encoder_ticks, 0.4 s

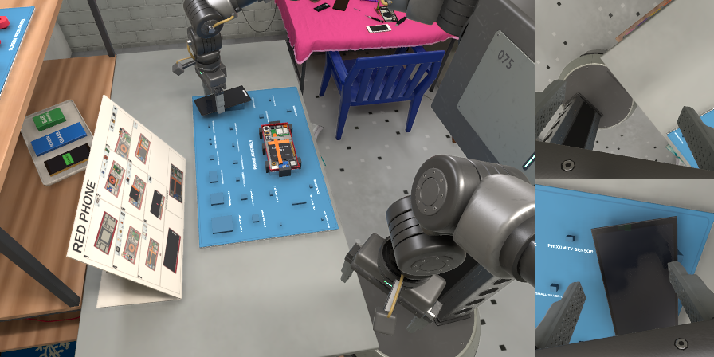R joints 89 46 -118 55 -65 16 -94, 576 -539 58, 0 0 -100, 29 -96 -1, 82. L joints 123 27 -117 133 -62 14 -132, 402 189 245, 0 0 -100, 59 -81 0, 110. Torso joints 761. Base. Camera 623 349 836, -14 -58 -80, -97 23 0
3060,2567,704,2671,1303,2229,975,82,3448,2352,716,3559,1337,2209,551,110,761,0,0,2048

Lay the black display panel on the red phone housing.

3044,2534,694,2573,1301,2272,978,82,3448,2352,716,3559,1337,2209,551,110,761,0,0,2048
